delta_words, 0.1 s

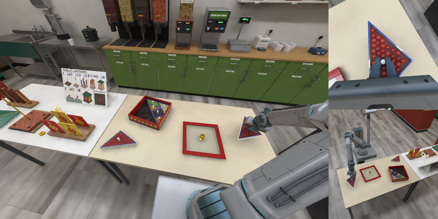R 558 617 447, 24 89 39, 84 1 -54, 12. Base. Camera 1566, 0 71 71, 100 0 0

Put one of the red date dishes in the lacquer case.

R left 42 up 27 away 14 ccw 1 close 12 B500500500
